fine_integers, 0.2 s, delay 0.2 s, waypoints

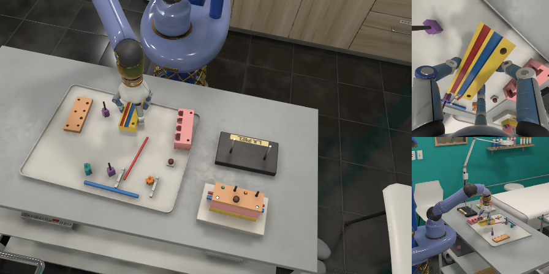R 505 -2 879, 1 2 -100, -4 100 2, 60, tips 0 -46 147, 27 19 145, -29 19 146. Base. Camera 1162 271 1805, -56 -3 -83, -20 98 9
50492,-229,87881,-656,31351,256,5992,0,-4619,14677,2736,1866,14540,-2880,1912,14556,0,0,0

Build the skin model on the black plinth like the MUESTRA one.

51026,3859,92077,2126,31357,215,4510,0,-3411,14489,2432,973,14340,-2683,1216,14464,-4,-1,1
